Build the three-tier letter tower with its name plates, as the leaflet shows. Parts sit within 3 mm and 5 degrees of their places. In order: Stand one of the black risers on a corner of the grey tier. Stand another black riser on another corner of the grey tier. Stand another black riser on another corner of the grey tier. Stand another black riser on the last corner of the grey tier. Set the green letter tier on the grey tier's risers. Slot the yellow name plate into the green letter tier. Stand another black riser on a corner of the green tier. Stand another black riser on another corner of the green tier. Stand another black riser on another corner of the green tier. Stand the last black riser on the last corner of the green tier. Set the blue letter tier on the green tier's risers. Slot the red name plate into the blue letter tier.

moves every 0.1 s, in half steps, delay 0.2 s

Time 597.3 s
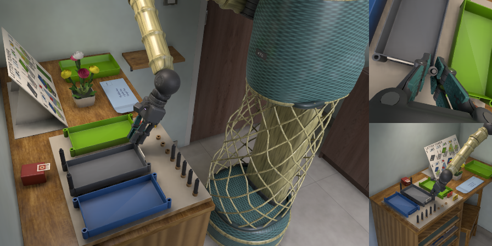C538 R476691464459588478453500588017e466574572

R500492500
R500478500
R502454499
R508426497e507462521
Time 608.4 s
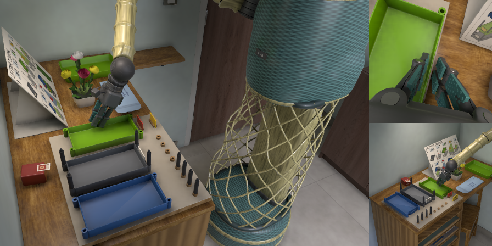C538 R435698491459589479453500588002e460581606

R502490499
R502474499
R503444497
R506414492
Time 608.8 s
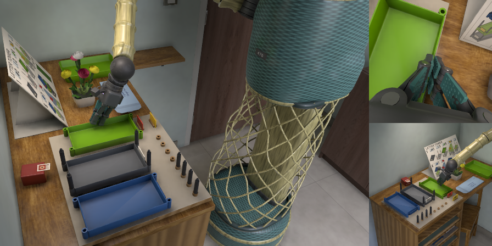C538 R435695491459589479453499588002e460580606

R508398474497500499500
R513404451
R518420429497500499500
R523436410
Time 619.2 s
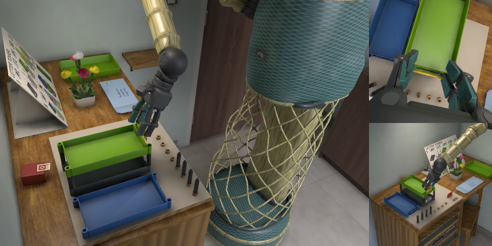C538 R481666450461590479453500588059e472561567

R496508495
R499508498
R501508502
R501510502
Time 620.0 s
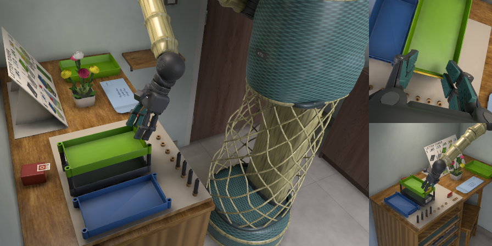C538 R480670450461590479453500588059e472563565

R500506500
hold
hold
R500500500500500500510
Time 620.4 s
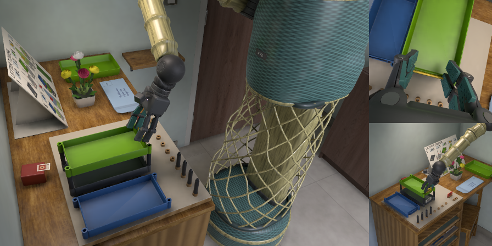C538 R480671450461590479453500588059e471564565

R500500500500500500509
hold
hold
hold
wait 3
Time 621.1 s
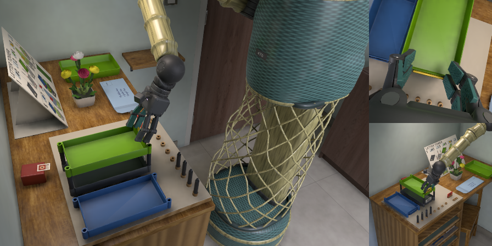C538 R480671450461590479453500588068e471564565

R503494501
R509474503
R515456508
R523454511
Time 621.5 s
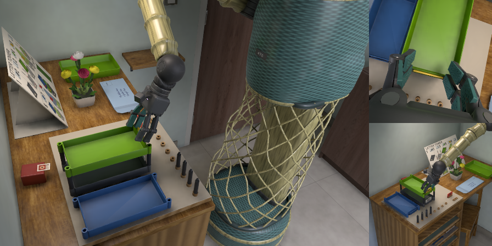C538 R481669450461590479453500588068e472563566

R525466513
R515482508
R504496501
hold
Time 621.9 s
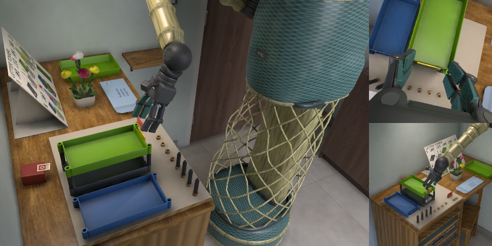C538 R485662452461590479453500588068e473558568

hold
hold
hold
hold
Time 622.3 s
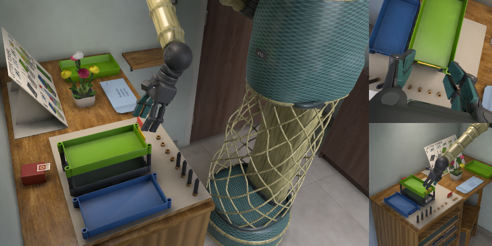C538 R485662452461590479453500588068e473558568

hold
hold
hold
R508488497500500500460
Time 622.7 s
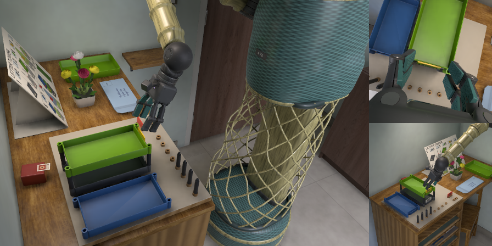C538 R485662452461590479453500588068e473558568

R520482496501500502460
R545494489501500502462
R570514481499500503500
R578536476497500505500
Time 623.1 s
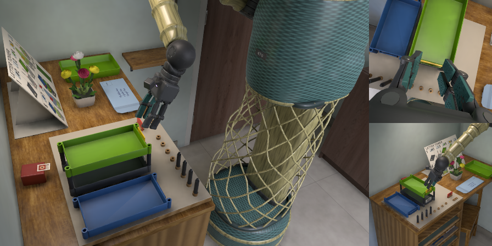C538 R490660451461589479453500588026e475556565

R577550477498500507500
R572562482498500507500
R564570483496502506500
R553580487496500506500
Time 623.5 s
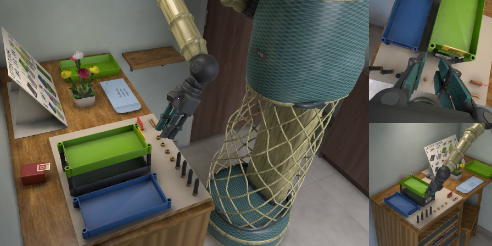C538 R506670447456587478453499588027e480558551

R539584489497500505500
R522582495497500505500
R508572499
R501552502
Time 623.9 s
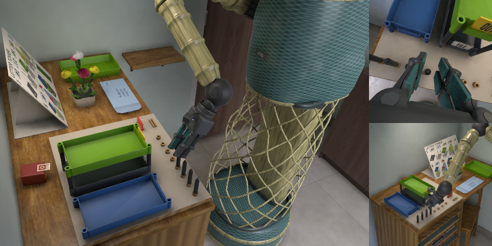C538 R515688444453585476453499589027e483569538

R500530500
R500514500
hold
hold
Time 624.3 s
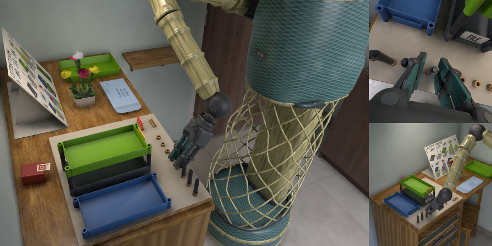C538 R515696444453584475453500588027e483574535

hold
hold
R501500502500500500473
hold
hold
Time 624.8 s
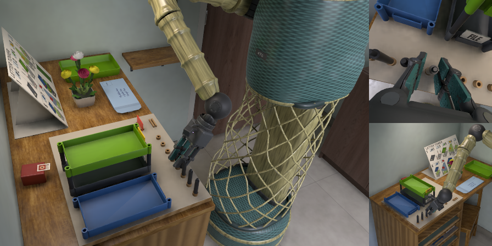C538 R515696445453584475453500588026e482574535

R500496500
R500484500
R498466501
R491438499
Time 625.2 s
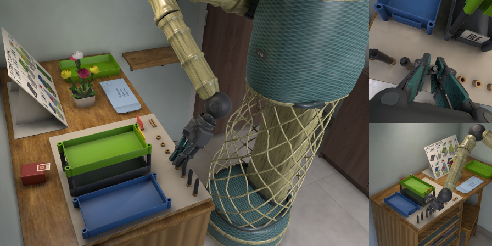C538 R515694445453584475453500588012e482573536

R478414497
R460410494
R443416494
R425426491
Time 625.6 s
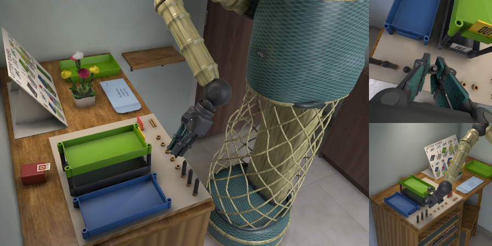C538 R510679444453584475453500588012e482563543

R417438492
R410448490
R406454489
R402462490
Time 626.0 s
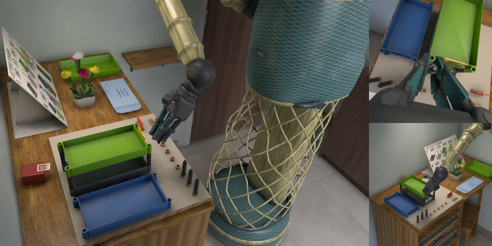C538 R492664442453585475453500588012e479557554

R401468489
R399474489
R399478489
R399484489
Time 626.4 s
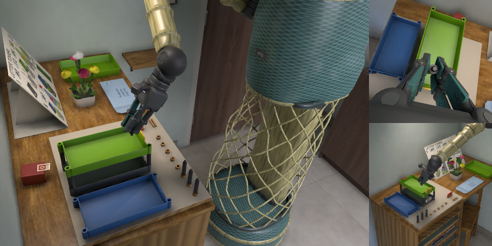C538 R470657439453585476453499588012e476557561

R398488490
R397494488
R397500488
R397508488
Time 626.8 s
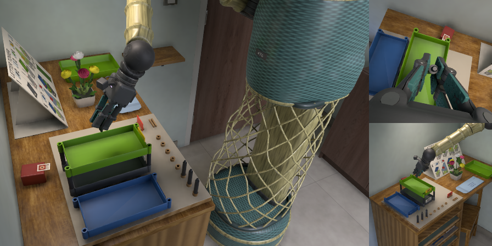C538 R448655437453585476453500588012e473562564

R399516489
R413530491
R432540493
R462538494
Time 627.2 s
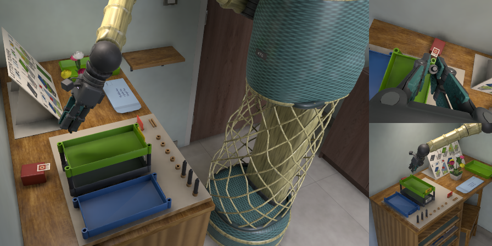C538 R426658434454585476453500588012e470570562

R488530496
R501516497
hold
R503500501
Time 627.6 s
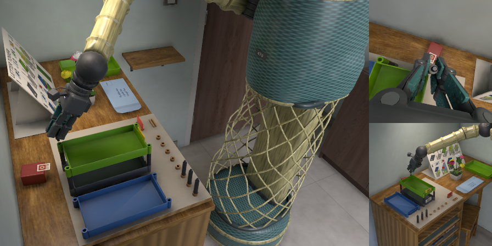C538 R421665434453585475453500588012e469576560

hold
hold
R501504497
R503510497
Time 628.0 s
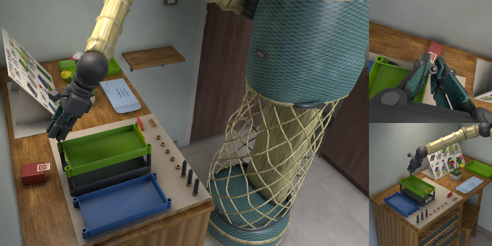C538 R421665434453585475453500588012e469576560

R504516499
R502516499
R500514500
R500512500
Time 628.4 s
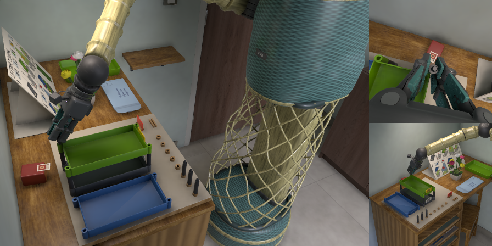C538 R421668433453585475453500588012e469577559

R502508499
hold
hold
R502502499500500500500
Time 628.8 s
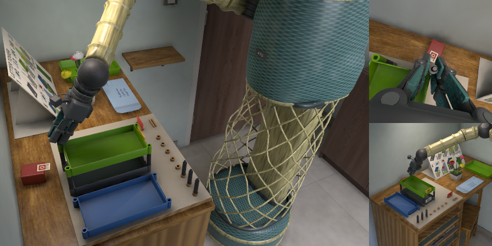C538 R421669433453585475453500588012e469578559

hold
R500502500500500500514
hold
hold
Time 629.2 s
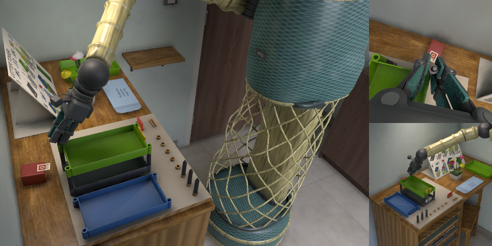C538 R421669433452584475453499588012e469578559

hold
R502496499
R502482499
R502462499
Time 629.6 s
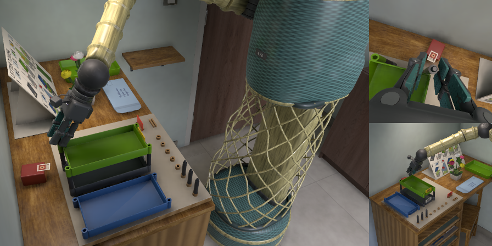C538 R421670433452584475453500588026e469578559

R504434501
R515414501
R551430502e507458515
R589464500
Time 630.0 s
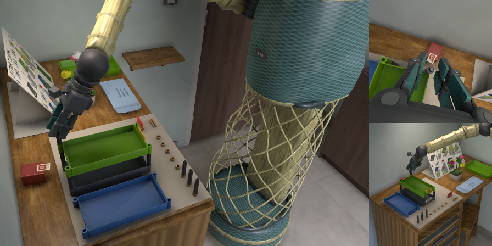C538 R422657433452584475453500588026e470571561

R607490498
R609498499
R612506501
R612510501
